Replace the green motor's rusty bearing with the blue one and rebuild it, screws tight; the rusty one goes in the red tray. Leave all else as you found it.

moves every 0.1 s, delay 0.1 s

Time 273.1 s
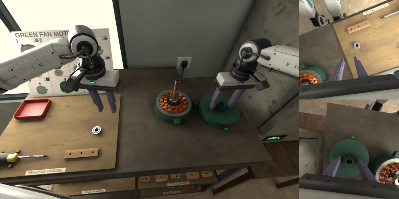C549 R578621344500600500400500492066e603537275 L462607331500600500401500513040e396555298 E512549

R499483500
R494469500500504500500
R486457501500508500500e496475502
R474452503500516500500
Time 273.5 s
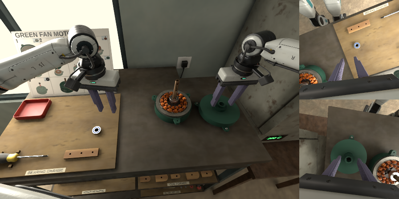C549 R577613344500600500400500495066e604534275 L462607331500600500401500513040e396555298 E512549

R463452505499523500500
R457457505499526500500
R453463506500526500474
R449472506500526500500
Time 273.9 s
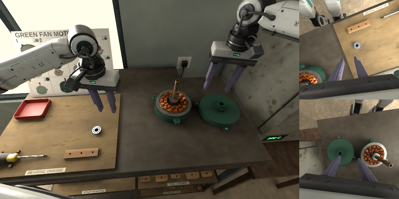C549 R563593346500600500403500525066e596523279 L462607331500600500401500513040e396555298 E512549

R446481507500526500500
R446492507500524500500
R449498507500522500500
R462501504500516500500
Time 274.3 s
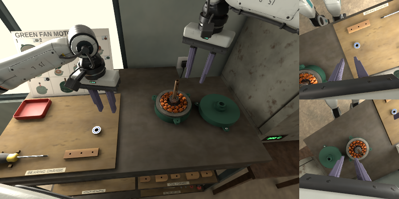C549 R540584349501600500420500559040e579519285 L462607331500600500401500513040e396555298 E512549

R476501503501510500500
R490501502
R497500501500501501500
R500500500
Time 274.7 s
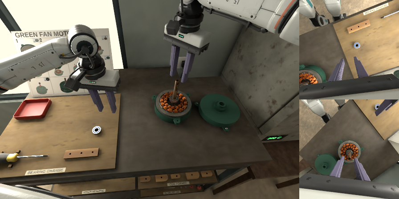C549 R528584351501600500431501573040e568519288 L462607331500600500401500513040e396555298 E512549

hold
hold
hold
hold
R500506500
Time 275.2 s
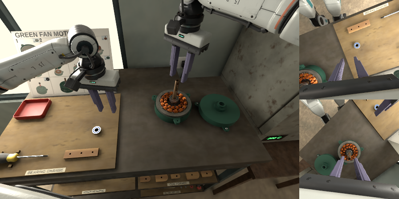C549 R528584351500600500431500572040e568519287 L462607331500600500401500513040e396555298 E512549

R500513500
R500524500
R500532500
R501535500
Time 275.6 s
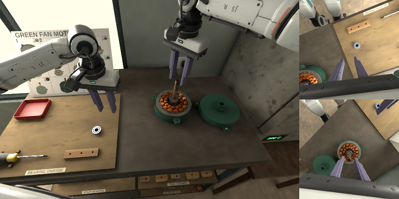C549 R528590351500600500431500572040e569522288 L462607331500600500401500513040e396555298 E512549

R501533500
R500525500
R500516500501500500500
R500507500
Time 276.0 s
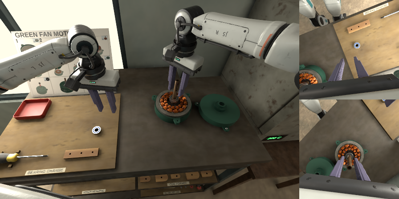C549 R528604351500600500431500572040e569529289 L462607331500600500401500513040e396555298 E512549

R500502500
hold
R499500500500500500460
hold
R500500500
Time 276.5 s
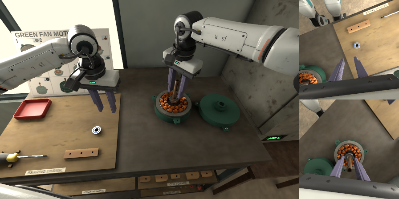C549 R528606351500600500431500572040e570530289 L462607331500600500401500513040e396555298 E512549

hold
hold
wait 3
R500495500
R500489500
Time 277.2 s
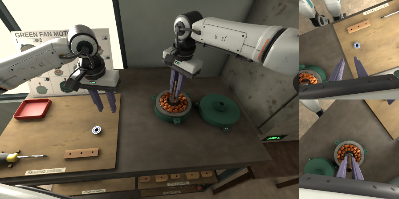C549 R528606351500600500431500572017e570530289 L462607331500600500401500513040e396555298 E512549

R500481500
R500473500
R500464500
R499463500
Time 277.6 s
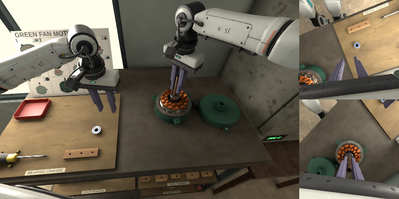C549 R528599350500600500431500572017e570527288 L462607331500600500401500513040e396555298 E512549

R499469500
R499479499
R500488500
R501493500
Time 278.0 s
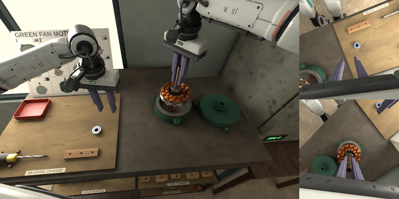C549 R528589351500600500431500572017e569522288 L462607331500600500401500513040e396555298 E512549

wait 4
R499495499
hold
hold
R500495499
hold
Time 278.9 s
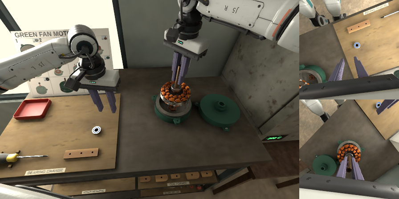C549 R528589350500600500431500572017e569522287 L462607331500600500401500513040e396555298 E512549

hold
R502495496e505495498
R506495493e512495497 L501500500
R512495487e521494495 L507500501500499500500
R517495482e529493492 L516500504
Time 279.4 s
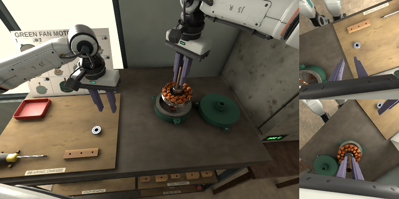C549 R530588349500600501431500572017e572521287 L462607331500600500401500513040e396555298 E512549

R523496476e536492489 L530502508500497500500e525499517
R526495473499500500500e539492485 L543503512500496500500e537495523
R528495471e539493483 L552503515501495500500e546497524
R528495470e537494481 L556504517501495500500
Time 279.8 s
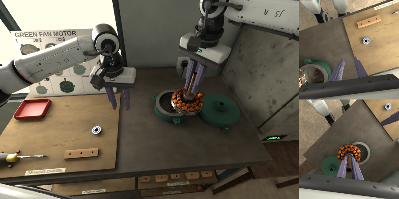C549 R540589338500600501431500572017e587518282 L477608335499600499400499508040e407555305 E512549

R528495470e535495479 L557504517501495499500
R528495471e534497477 L557504517501495499500
R528496471e532497476 L558504517501495499500
R527495471e529496475 L558504517501495499500
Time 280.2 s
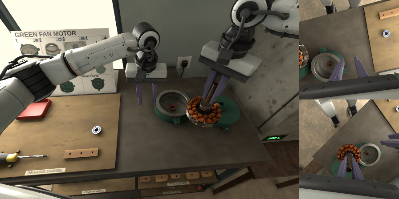C549 R552589325500600501431500572017e603517273 L502610343499600499400499501040e431554312 E512549

R524495475e524497477 L554504516501495499500
R519495480e519500481 L547504514501495500500
R512496486e513501487 L535502511502497499500
R507496491e507499492 L522501507502498499500
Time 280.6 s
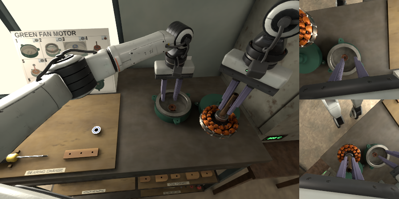C549 R562588316500600500431500572017e614516263 L524612349499600499400499493040e458551312 E512549

R502495496e503498496 L509501504
Re501498498 L502500501
hold
hold
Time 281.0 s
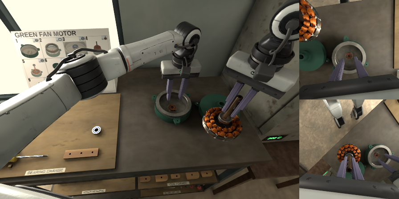C549 R563588314500600500431500572017e616517261 L528612350500600500400500492040e465549310 E512549

hold
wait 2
L501508500
L502518501
L501528501
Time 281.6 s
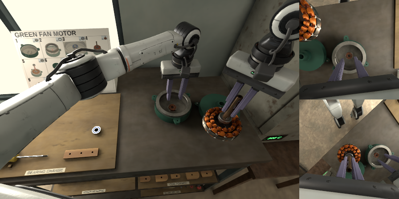C549 R563588314500600500431500572017e616517261 L528614351500600500400500492040e465550310 E512549

L500532500
L500527499
L500517499
L499511500
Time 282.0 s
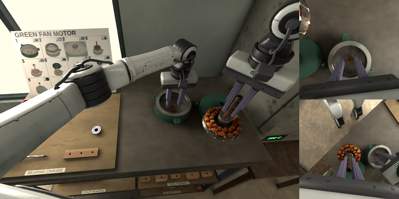C549 R563588314500600500431500572017e616517261 L529626351500600500400500492040e467555308 E512549

L499507500
L500504500
hold
hold
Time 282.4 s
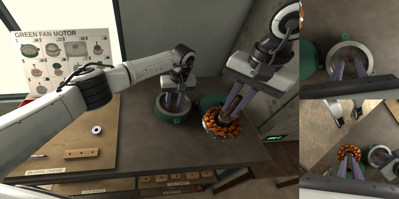C549 R563588314500600500431500572017e616517261 L528629351500600500400500492040e467556308 E512549

L500503500500500500461
hold
hold
hold
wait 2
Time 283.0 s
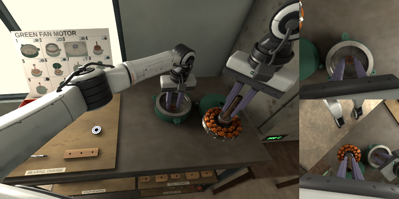C549 R563588314500600500431500572017e616517261 L529629351500600500400500492034e467556308 E512549

hold
hold
L500496499
L499486499500499500500
L498465499499497499500
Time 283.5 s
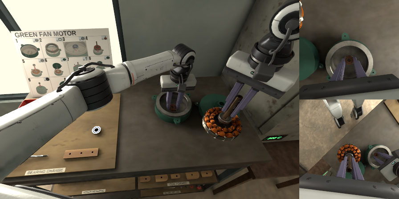C549 R563588314500600500431500572017e616517261 L528629351500600500400500492033e467556307 E512549

L494449499499496499500
L481455499500495500500
L466471499500495501500
L451487498499495500500e451507507
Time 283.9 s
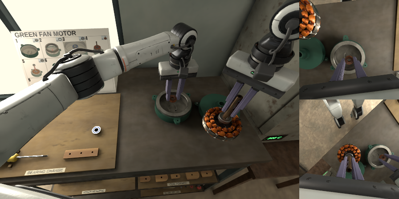C549 R563588314500600500431500572017e616517261 L525612351501600501401501487033e460549311 E512549

L441496498499495500500
L436501497499494500500
L436501497499495501500
L436501497499495501500
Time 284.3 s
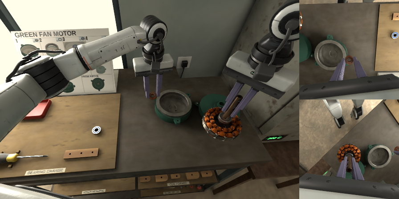C549 R563589314500600500431500572017e616517261 L501608350501600501402501479033e436553313 E512549

L436501497499495500500
L436501498499495500500
L437501498499495501500
L437501498499494501500
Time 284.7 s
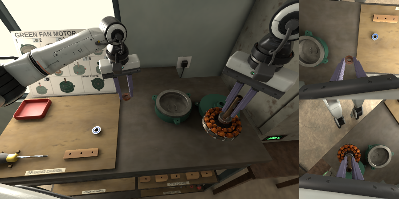C549 R563589314500600500431500572017e616517261 L474609350501600500404501472033e412553307 E512549

L437501497499494501500
L437500497500495500500
L437500498500495500500
L437500498500495500500
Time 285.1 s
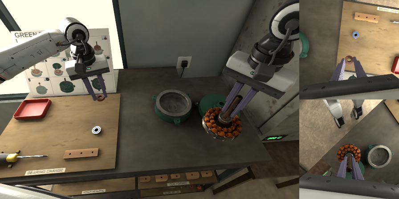C549 R563589314500600500431500572017e616517261 L446609349501600500407501464033e393551297 E512549

L437500498500495501500
L438500498500495501500
L438500498499494500500
L438502498500494500500
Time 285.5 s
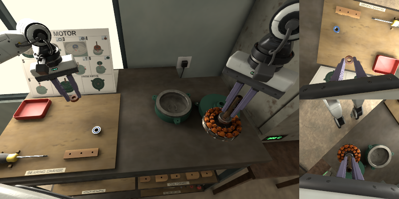C549 R563589314500600500431500572017e616517261 L419609349500600500410500457033e380547285 E512549

L438503498500495501500
L440506498500495501500
L442509498500495501500
L447512498501496501500
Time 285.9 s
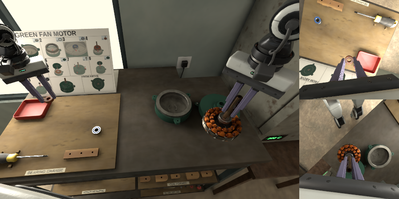C549 R563589314500600500431500572017e616517261 L392611348501600499414500449033e374544276 E512549

L453512498501496501500
L465509498
L479506499500498500500
L491503500
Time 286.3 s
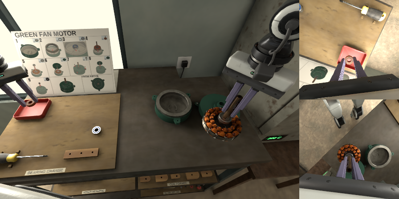C549 R563589314500600500431500572017e616517261 L372616348500600500417500445033e372543273 E512549

hold
hold
L500499499
hold
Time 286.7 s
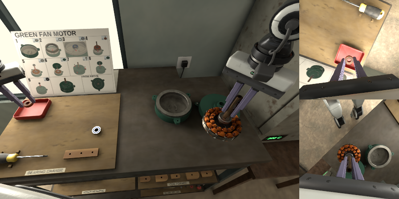C549 R563589314500600500431500572017e616517261 L370617348500600499417500444033e372544273 E512549

hold
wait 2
L499506500
L499512500
L500519499501500501500
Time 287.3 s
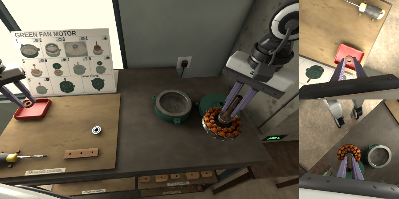C549 R563589314500600500431500572017e616517261 L370618348500600499417500444033e372544273 E512549

L500522499
L500517500
L500510500
hold
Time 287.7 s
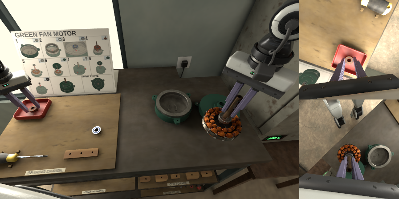C549 R563589314500600500431500572017e616517261 L370626348500600500417500444033e373546274 E512549

hold
hold
L500500500500500500515
hold
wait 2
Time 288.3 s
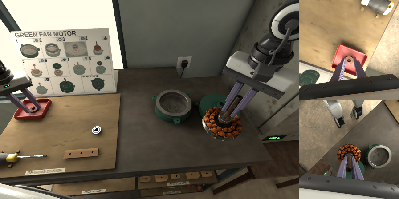C549 R563589314500600500431500572017e616517261 L370627348499600500417500444035e373546274 E512549

hold
hold
L499499499
L499493499
L500484499
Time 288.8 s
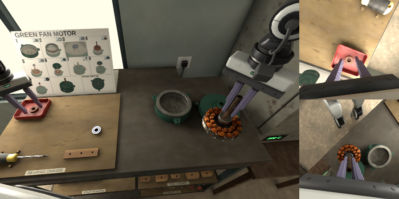C549 R563589314500600500431500572017e616517261 L370627348499600500417500444048e373546274 E512549

L504471499
L509464497
L522470491500504499500
L537481486500509499500
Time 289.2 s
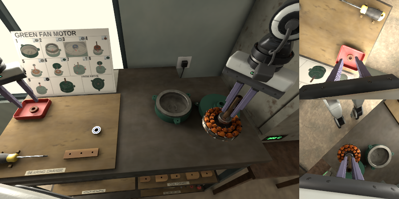C549 R563589314500600500431500572017e616517261 L373614347499600501417500445048e371543272 E512549

L549492482499511500500
L556499480499511500500
L559503479499511499500
L559503479500511499500
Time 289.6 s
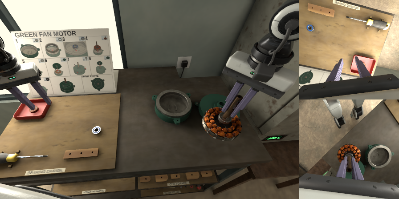C549 R563589314500600500431500572017e616517261 L395611339499600501409499459048e369541268 E512549

L559503479500511499500
L559503479499512499500
L559503479499512499500
L558503480499511499500e514511523
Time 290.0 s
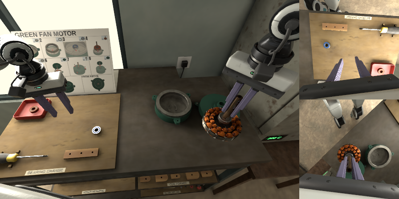C549 R563589314500600500431500572017e616517261 L421612330499600501403500475048e371543272 E512549

L555502480499510499500
L549501483500509499500
L535502487500507499500
L522501492499505499500
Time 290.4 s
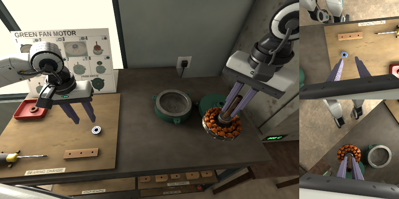C549 R563588314500600500431500572017e616517261 L443613322500600500401500489048e378549282 E512549

L510500496
hold
hold
hold
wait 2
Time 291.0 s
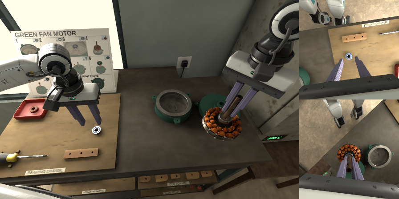C549 R563588314500600500431500572017e616517261 L447613321500600499400500492048e381551285 E512549

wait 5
L501510499501500500500
L502521499
L501528498
L500528500
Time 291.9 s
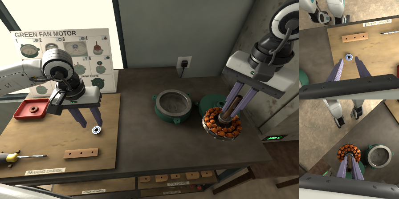C549 R563588314500600500431500572017e616517261 L447618321500600500400500492048e381552284 E512549

L500521500
L500513499
L500506499
hold
